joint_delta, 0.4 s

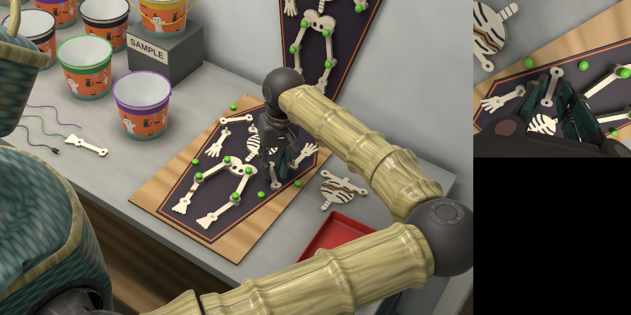R joints 99 28 79 104 96 81 19, 704 17 45, 0 0 -100, -82 57 0, 28. Torso joints 511. Camera -102 -589 1057, 53 48 -70, 70 -71 5

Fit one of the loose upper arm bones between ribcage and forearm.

R497499497498497497499500
